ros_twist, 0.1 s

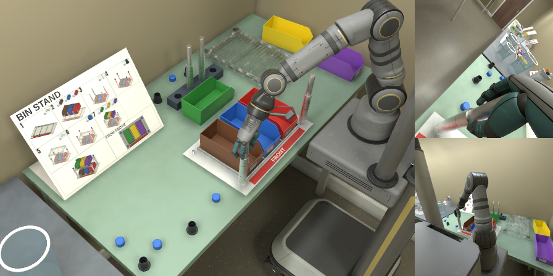R 261 405 168, 1 -2 -100, 5 100 -2, 25, tips 13 21 104, 18 58 105, 3 58 105. Base. Camera -198 1104 1146, 44 -51 -74, -75 -66 1

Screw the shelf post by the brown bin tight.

twist: {linear: {x: -0.002, y: 0.003, z: 0.006}, angular: {x: -0.02, y: 0.00, z: 2.07}}
gripper: {position: 0.025}
thumb: {thumb_x: 0.000, thumb_y: 0.000, thumb_z: 0.000}
index: {index_x: 0.000, index_y: 0.000, index_z: 0.000}
middle: {middle_x: 0.000, middle_y: 0.000, middle_z: 0.000}
cmd_vel: {linear: {x: 0.000, y: 0.000}, angular: {z: 0.00}}
